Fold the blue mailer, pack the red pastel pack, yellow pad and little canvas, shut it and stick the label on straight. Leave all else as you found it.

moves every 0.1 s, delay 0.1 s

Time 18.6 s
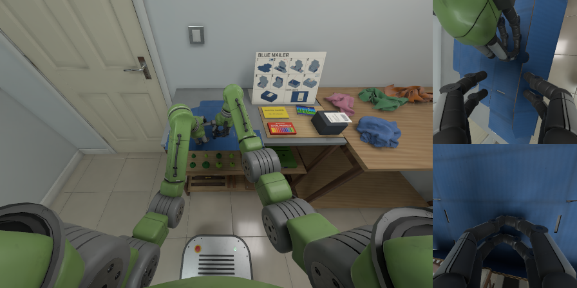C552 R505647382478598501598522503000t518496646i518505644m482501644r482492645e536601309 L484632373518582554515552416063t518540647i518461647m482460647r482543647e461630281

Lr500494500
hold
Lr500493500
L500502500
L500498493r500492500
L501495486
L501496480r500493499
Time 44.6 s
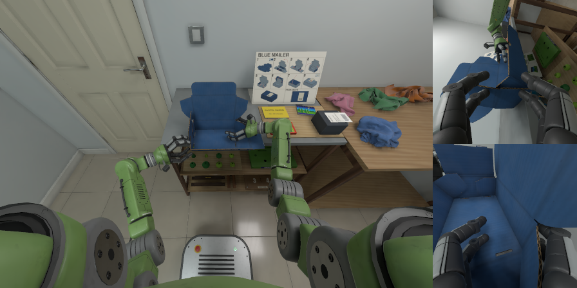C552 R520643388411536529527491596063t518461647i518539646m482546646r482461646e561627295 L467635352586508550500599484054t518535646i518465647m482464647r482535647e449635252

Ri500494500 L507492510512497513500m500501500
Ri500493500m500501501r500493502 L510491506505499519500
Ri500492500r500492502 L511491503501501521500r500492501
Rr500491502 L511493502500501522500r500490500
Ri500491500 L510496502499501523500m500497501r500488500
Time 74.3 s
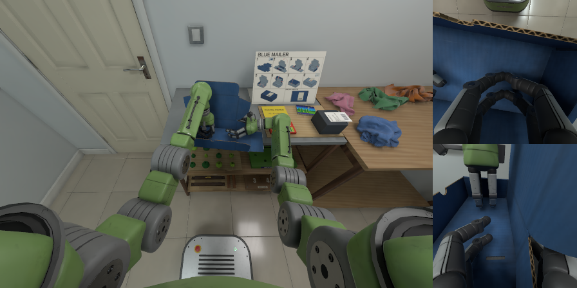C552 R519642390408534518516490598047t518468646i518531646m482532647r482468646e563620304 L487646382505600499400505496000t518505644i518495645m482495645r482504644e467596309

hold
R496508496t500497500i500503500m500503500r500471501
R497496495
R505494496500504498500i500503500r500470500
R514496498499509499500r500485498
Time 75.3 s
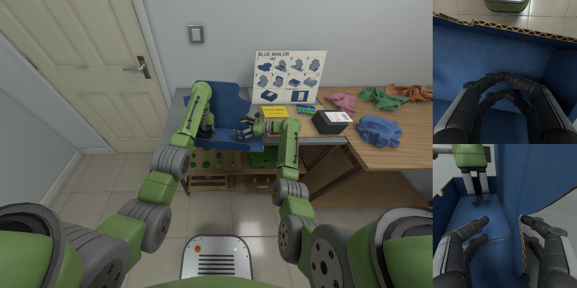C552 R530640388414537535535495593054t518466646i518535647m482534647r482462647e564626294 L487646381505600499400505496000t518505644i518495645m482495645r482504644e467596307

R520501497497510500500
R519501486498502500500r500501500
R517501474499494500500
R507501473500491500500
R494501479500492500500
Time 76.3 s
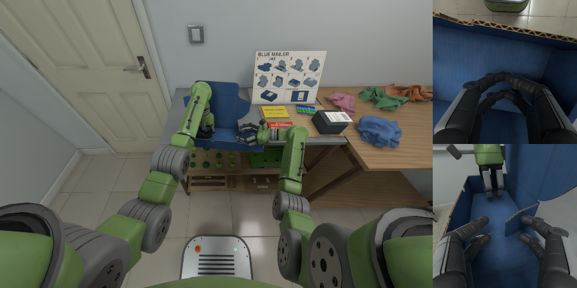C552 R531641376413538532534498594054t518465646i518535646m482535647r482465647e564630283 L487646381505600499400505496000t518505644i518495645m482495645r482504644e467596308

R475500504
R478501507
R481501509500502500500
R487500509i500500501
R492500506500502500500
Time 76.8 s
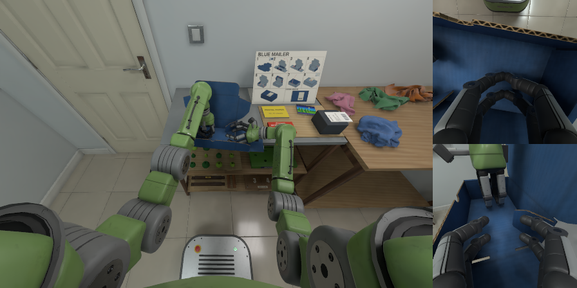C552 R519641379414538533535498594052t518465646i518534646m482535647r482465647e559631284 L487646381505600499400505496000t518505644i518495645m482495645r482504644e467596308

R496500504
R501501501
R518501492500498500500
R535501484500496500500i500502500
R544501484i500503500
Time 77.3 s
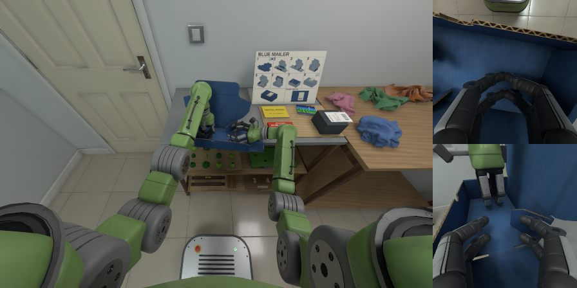C552 R522641379414537533535498593052t518465646i518533647m482535647r482465647e560631284 L488646381505600499400505496000t518505644i518495645m482495645r482504644e468596307

R547500487i500502500
R547501487499499499500i500501500
R544500484
R535500475
R525501465
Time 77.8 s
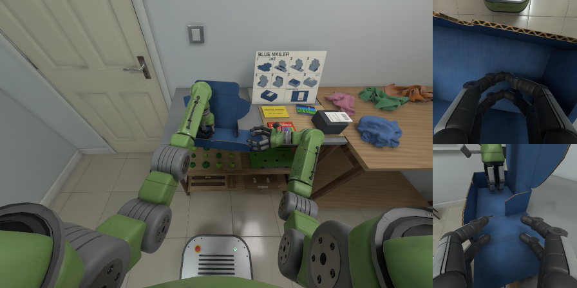C552 R548641369413538531533498594054t518465646i518535647m482535647r482465647e569629282 L487646381505600499400505496000t518505644i518495645m482495645r482504644e467596307

R515501457
R507501456
R502500472
hold
hold
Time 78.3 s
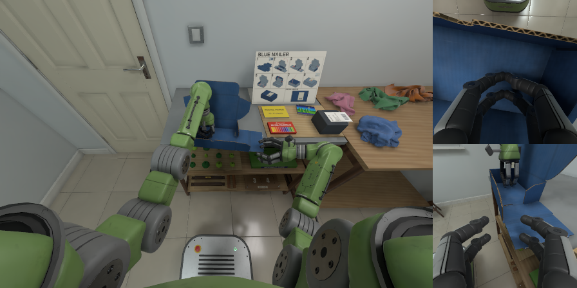C552 R554641352413538532534498594054t518465646i518535647m482535647r482465647e567632269 L487646381505600499400505496000t518505644i518495645m482495645r482504644e467596308

hold
hold
hold
R498500500
R497500500
R497500500
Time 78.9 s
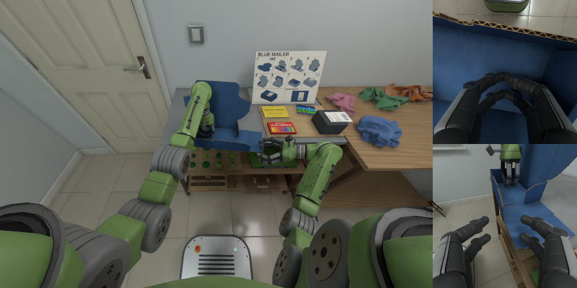C552 R554641351413538531533498594054t518465646i518535647m482535647r482465647e567632269 L487646381505600499400505496000t518505644i518495645m482495645r482504644e467596308

hold
hold
R481501502
R465501507
R464500517
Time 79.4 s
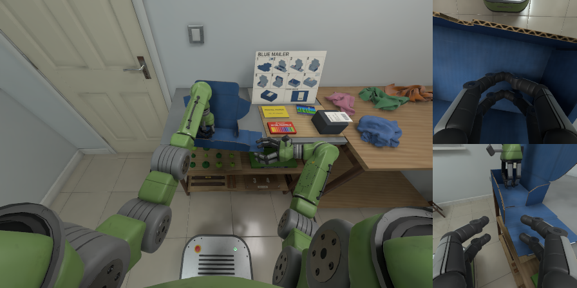C552 R548641352413538531533499595054t518465646i518535647m482535647r482465647e566633268 L487646381505600499400505496000t518505644i518495645m482495645r482504644e467596308

R474499526
R485499529
R493501527
R495500526
R491500524
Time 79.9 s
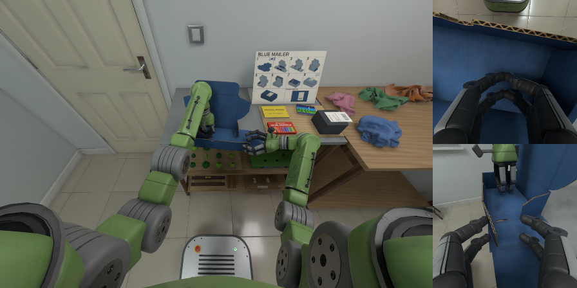C552 R539641364413538530532499595055t518464646i518535647m482535647r482465647e564632275 L487646381505600499400505496000t518505644i518495645m482495645r482504644e467596308

R484500519
R478500513
R474500508
R473500506
R474500504500501500500
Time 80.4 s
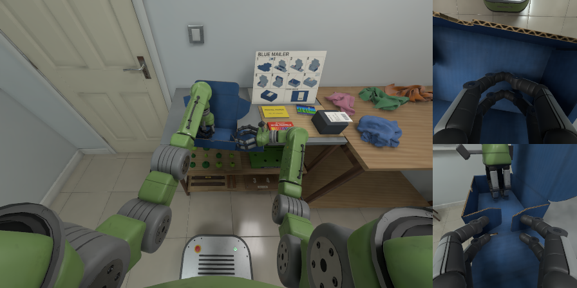C552 R530641372413538530532499595054t518465646i518535647m482535647r482465647e563631281 L487646381505600499400505496000t518505644i518495645m482495645r482504644e467596308

R476500502
R481500498i500499500
R485501495 L498516496t501479488
R488501494
R492501495t501499501r500497500 Lr500470481
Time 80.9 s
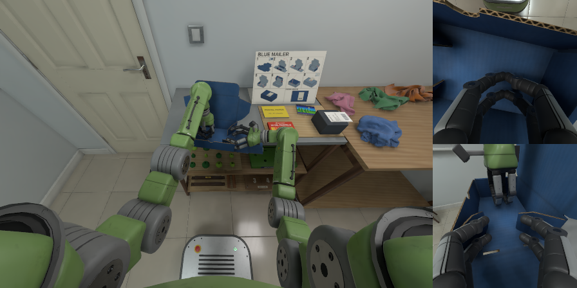C552 R520641372413538530532499595053t518466646i518535647m482535647r482467647e559632279 L487646381504600499400504496000t518505644i518496645m482495645r482504644e467596308

R495501497
R500501500
R519502505r500496500
R541501508i500501500
R552498500500497500500t499500499r500498500
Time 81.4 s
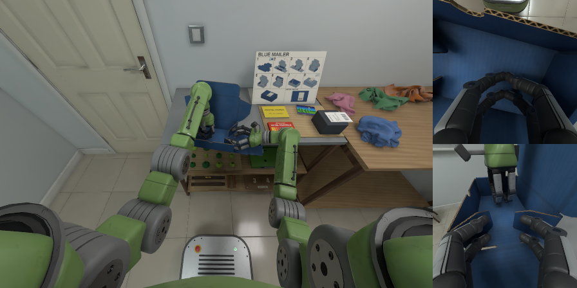C552 R525641372413538530532499595053t519465647i518534647m482535647r482465647e560632279 L488646381505600499400505496000t518505644i518496645m482495645r482504644e468596308

R552495489500494500500r500501500
R549492482500490500500
R546490478501487499500
R540491477505487497500
R532494479510488495500
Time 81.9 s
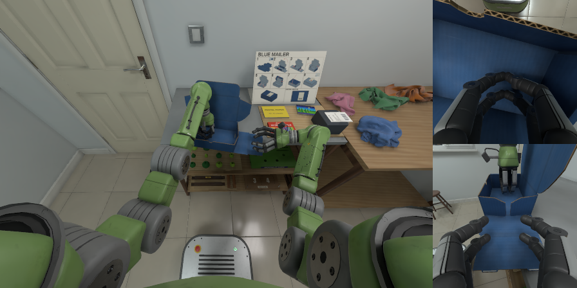C552 R551637364409537518518496598054t518465646i518535647m482535647r482465647e572625285 L487646381504600499400504496000t518505644i518496645m482495645r482504644e467596308

R518500483516489493500
R506504486521491491500
R500505487524493491500
R499505488524494491500
R499506489524493492500
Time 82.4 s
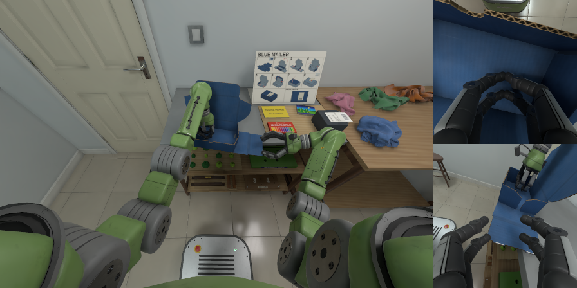C552 R558637355412544519500460592054t518465646i518535647m482535647r482465647e574625281 L487646381504600499400504496000t518505645i518496645m482495645r482504644e467596308

R500506489524493492500
R500506489524493492500
R500506488524494491500
R500506488524494492500
R500507488524494492500
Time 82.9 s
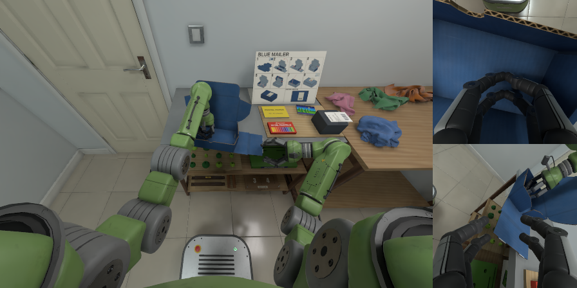C552 R559640348416546530481425564054t518465646i518535647m482535647r482465647e570633271 L487646381504600499400504496000t518505645i518496645m482495645r482504644e467596308

R500506489524493492500
R499506489524493492500
R500506489524494492500
R500509489523494493500
R498520491520495498500
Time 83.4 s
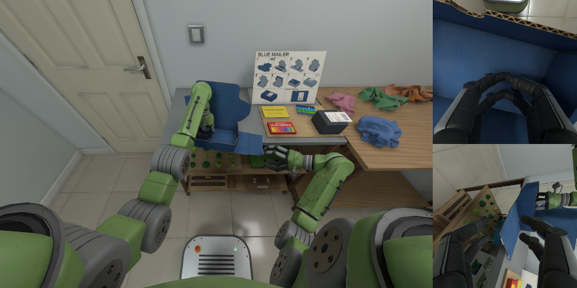C552 R560643342419542541464409522054t518465646i518535647m482535647r482465647e564639261 L487646381504600499400504496000t518505645i518496645m482495645r482504644e467596308

R495533495517497505500
R493546499511499513500
R492550502505500517500
R495533502502500512500
R498512502
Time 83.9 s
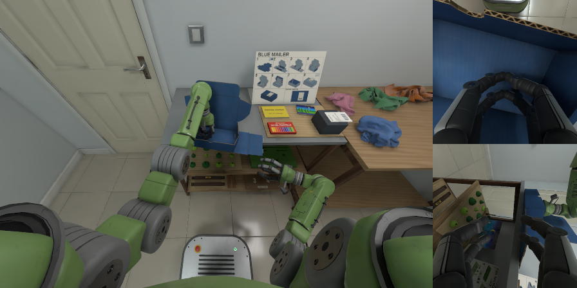C552 R557662340412517545481402501054t518465646i518535647m482535647r482465647e560644255 L487646381504600499400504496000t518505644i518496645m482495645r482504644e467596308

R499502501
hold
R499500501499500500500
hold
R499501509500502500500 L499517498
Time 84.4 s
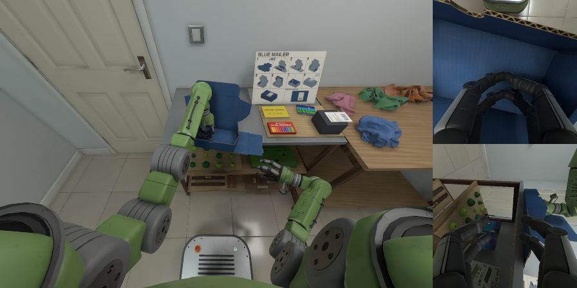C552 R556663340412516545482402500054t518465646i518535647m482535647r482465647e561645255 L487646381504600499400504496000t518505644i518496645m482495645r482504644e468596308

R497501522500506500500 L499519499
R495495523500507500500 L499520500
R496486514500504501500
R495479506
R494475504500501502500
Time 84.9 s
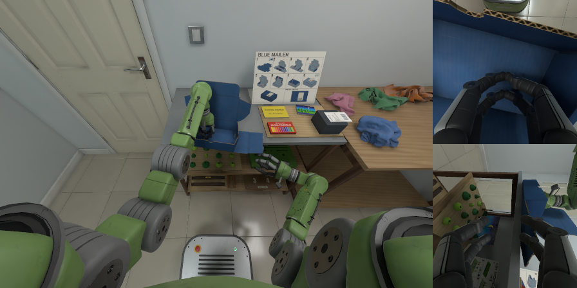C552 R555659347415515551483401501054t518465646i518535647m482534647r482465647e560645256 L487646382504600499400504496000t518505644i518496645m482495645r482505644e468596309

R490474503499501504500m500501499
R486473504498502504500
R481474505497504504500
R477475505497504504500m500503500
R473478505497504504500
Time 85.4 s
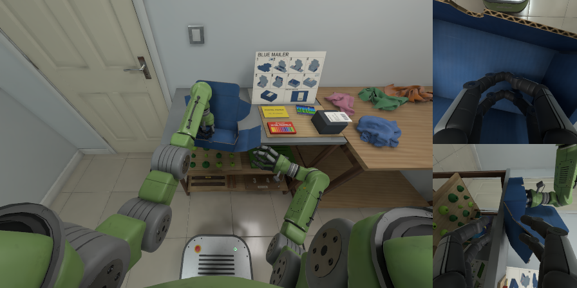C552 R548644348417512554489401505054t518465646i518535647m482534646r482465647e557644253 L487646382504600499400504496000t518505644i518496645m482495645r482505644e467596309

R471482506497504504500
R470486506496504504500m500503501
R471490505495504504500
R473493505495503504500
R475496506497502504500
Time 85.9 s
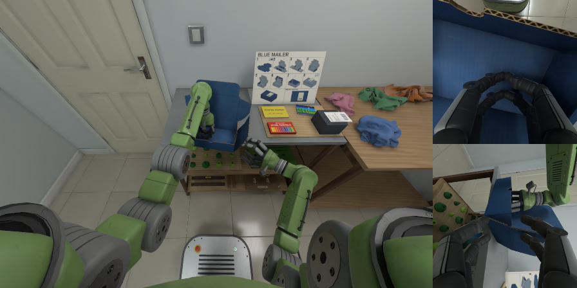C552 R533635350420510560497401513054t518465646i518535647m482536647r482465647e552644245 L487646382504600499400504496000t518505644i518496645m482495645r482505644e468596309

R478498506499501503500
R482500506500500502500m500499500
R487498509505502500500
R493496513513504495500
R496494513513504489500m500499500
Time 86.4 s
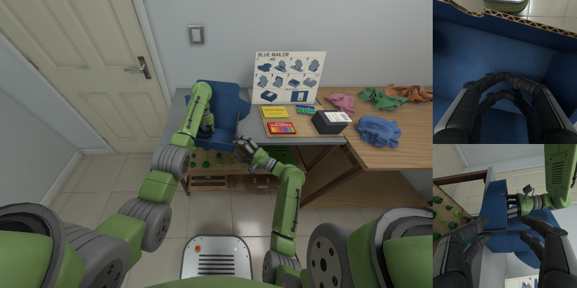C552 R524633352422506563500400509054t518465646i518535647m482536647r482464646e551644242 L487646382504600499400504496000t518505644i518496645m482495645r482505644e468596309

R494494510505502485500
R493495506498500482500
R492495505496500480500
R492497504496500480500r500502500
R493498504496500480500r500503500
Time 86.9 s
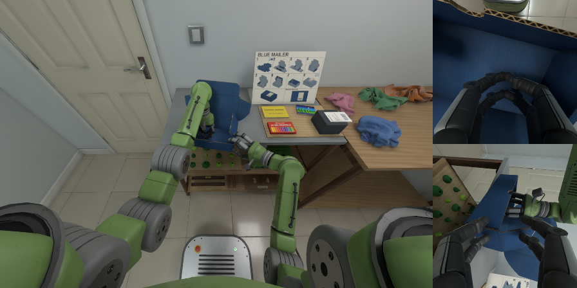C552 R522630355428525565470405504054t518465646i518535647m482534646r482464647e551643244 L487646382504600499400504496000t518505644i518496645m482495645r482505644e467596309

R493500504496500480500m500502501
R493501504496500480500r500501500
R494503504497500479500m500503501
R494504503499500479500
R495505503500500484500
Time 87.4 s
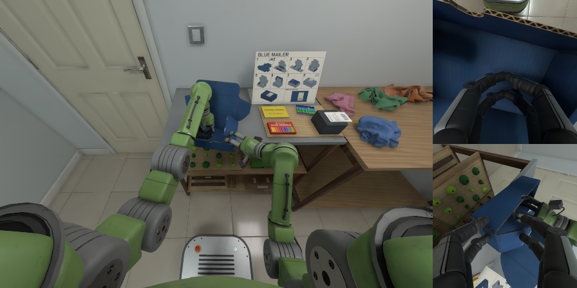C552 R519630355443551564438422508054t518465646i518535647m482535647r482465647e552640251 L487646382504600499400504496000t518505644i518496645m482495645r482505644e468596309

R497504503500500492500
R499503503499500497500
hold
hold
R498506503499497492500
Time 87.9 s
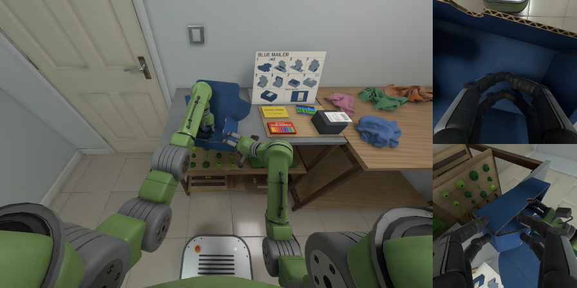C552 R518631355449557564430429507054t518465646i518535647m482536647r482465647e552640253 L487646382504600499400504496000t518505644i518496645m482495645r482505644e468596309

R496509503497495484500
R495511504491495483500m500499500
R497512506485496486500
R498513507482496489500m500498499
R499513507482497490500
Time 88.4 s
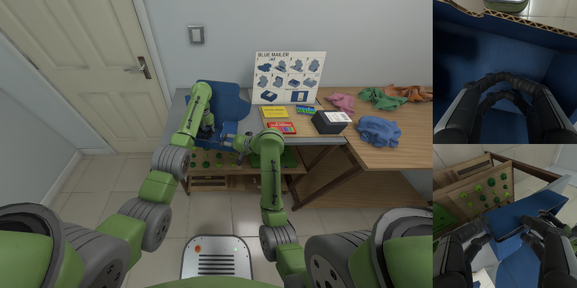C552 R518636355460576551415448510054t518465646i518535647m482537647r482465647e550636262 L487646382504600499400504496000t518505644i518496645m482495645r482504644e468596309

R501514506485497491500m500497499
R503514504487497492500e496489522
R505511503487497489500m500498500
R505507504487497484500m500498501
R504504504487498482500
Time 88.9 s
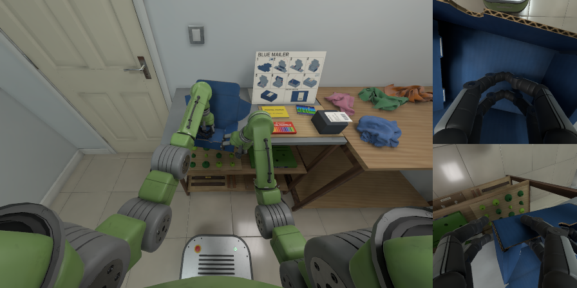C552 R519642356473592528406468516054t518465646i518535647m482536646r482465647e547628275 L487646382504600499400504496000t518505644i518496645m482495645r482505644e468596309

R503503504487499481500m500497501
R502502504487499481500
R502502504488499481500
R501503503489500481500m500497500
R499503502490501482500m500497500
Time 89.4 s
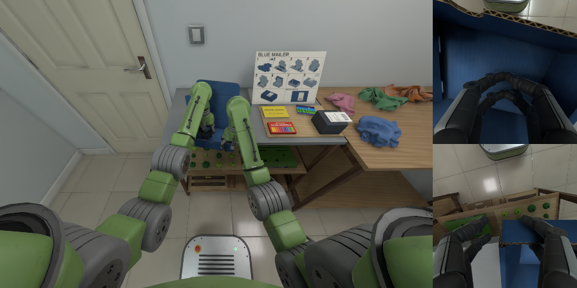C552 R522642356507600506401506516054t518465646i518535647m482536647r482465647e540612285 L488646382504600499400504496000t518505644i518496645m482495645r482504644e468596309

R499503502494501488500m500497500
Re496488501 Le499509499
hold
hold
hold
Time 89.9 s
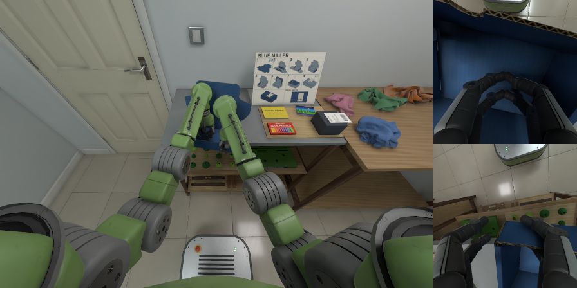C552 R522643356521598499404521516054t518465646i518535647m482535647r482465647e536603288 L488647382505600499400505496000t518505644i518496645m482495645r482505644e468598309

Rt500502500i500497500r500503500
Rt500508500i500491500m500499500r500508500
Rt500512500i500488500r500512500
Rt500512500i500488500r500512500
Rt500512500i500487500r500512500
Rt500512500i500487500r500512500
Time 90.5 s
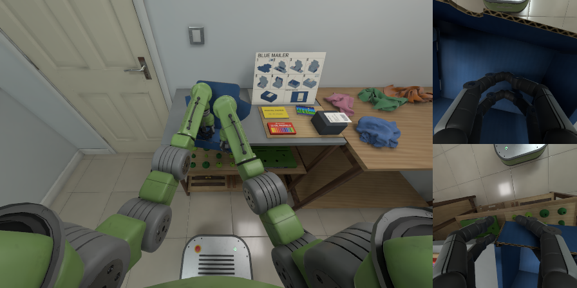C552 R522643356521598499403520516032t518477646i518524647m482535647r482476647e536603288 L488647382505600499400505496000t518505644i518496645m482495645r482504644e468598309

Rt500501500i500497499m500495500r500503499
Rt500500498i500496497m500490498r500504497
hold
Rt500507499i500492498m500486498r500508498
hold
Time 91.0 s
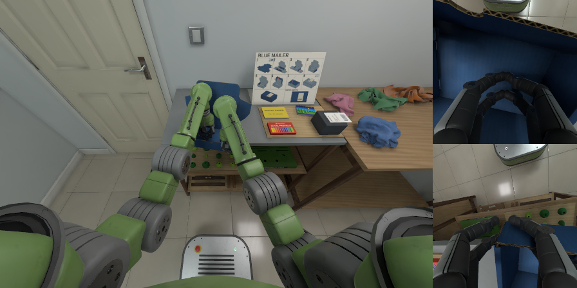C552 R522643356521598499403520516014t518484645i518514645m482532646r482486645e536603288 L488647381505600499400505496000t518505644i518496645m482495645r482504644e468598309

Rt500505499m500489498r500507499
Rt500503499i500496499m500489498r500508498
Rt500502499i500496498m500488497r500509497
Rt500502499i500496498m500487497r500510496
Rt500503499i500496498m500485496r500511495
Ri500495498m500484496r500512495
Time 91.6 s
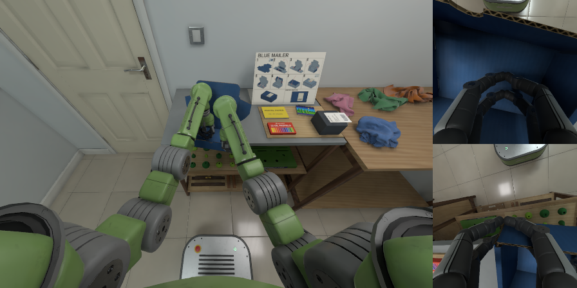C552 R522643356521598499404520516000t518491644i518505643m482527646r482488645e536603288 L488647381505600499400505496000t518505644i518496645m482495645r482504644e468598309

Rt500501500i500498500m500488497r500509497
Rt500495501i500506502m500496499r500501499
Rt500496501i500506502
Rt500501500i500500499m500490498r500507498
Rt500511495i500485492m500477492r500520491
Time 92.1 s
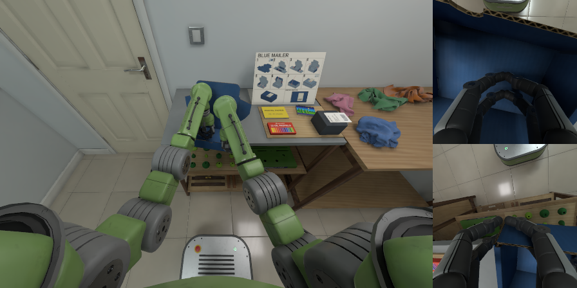C552 R522643356521598499403520516002t518489645i518507644m482527646r482487645e536603288 L488647381505600499400505496000t518505644i518496645m482495645r482504644e468598309

Rt500512495i500484492m500476492r500521491
Rt500510495i500486493m500475491r500522489
Rt500504499i500495499m500484496r500514495
Rt500496502i500505503m500495499r500504499
Rt500495502i500506503m500496500r500503500
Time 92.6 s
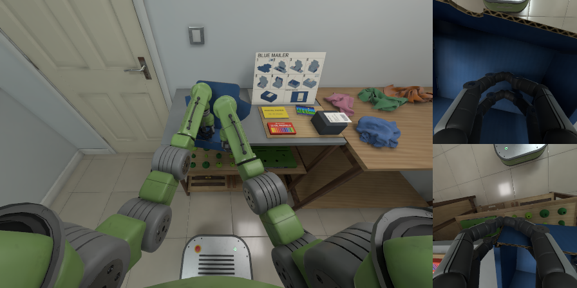C552 R522643356520598499403520516000t518493644i518504642m482525646r482488645e536603288 L487647381505600499400504496000t518505644i518496645m482495645r482505644e468598309

Rr500503499
Rt500507497i500491496m500483495r500516493
Rt500517491i500477487m500470488r500528485
Rt500518490i500475485m500467485r500531482
Rt500512493i500482489m500471488r500527485
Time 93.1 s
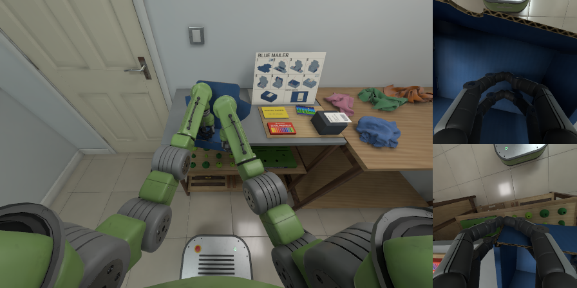C552 R522643356521598499403520516000t518493644i518504642m482525646r482488646e536603288 L487647382505600499400504496000t518505644i518496645m482495645r482505644e468598309

Rt500505497i500492495m500481493r500518491
Rt500498500i500502500m500495499r500508497
Rt500494502i500508503m500503501r500501500
hold
Rt500501500i500499500m500496499r500507497
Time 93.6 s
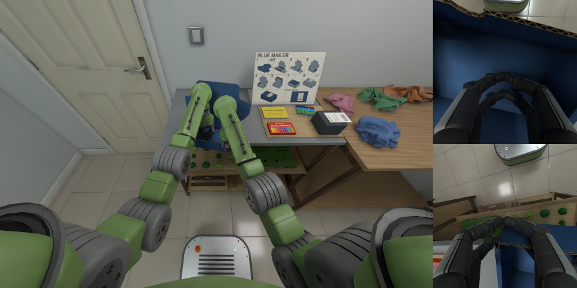C552 R522643356521598499404521517000t518491643i518505642m482519645r482489645e535603288 L487647382504600499400504496000t518505644i518496645m482495645r482505644e468598309

Rt500512494i500484492m500482493r500521490
Rt500520489i500472483m500471486r500532481
Rt500516491i500477486
Rt500509496i500487493m500482493r500523488
Rt500502499i500497499m500498500r500511495
